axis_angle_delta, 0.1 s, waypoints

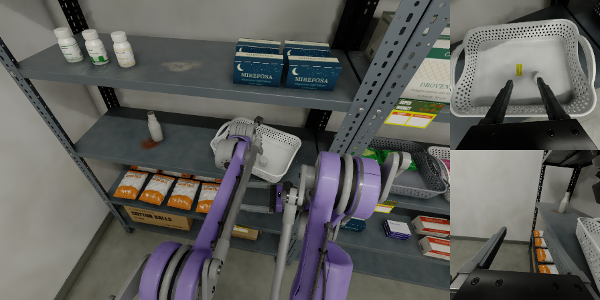R 340 -323 74, 70 70 -13, 71 -71 0, 80. L 475 -490 91, 29 -52 -80, -89 -46 -3, 52. Camera 26 -45 712, 59 -39 -71, -56 -83 0

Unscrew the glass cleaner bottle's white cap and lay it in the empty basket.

right position: 0.0 0.0 0.1; rotation: 0.09 -0.05 -0.99 0.9
left position: 5.0 9.3 5.0; rotation: -0.70 -0.61 0.38 14.2
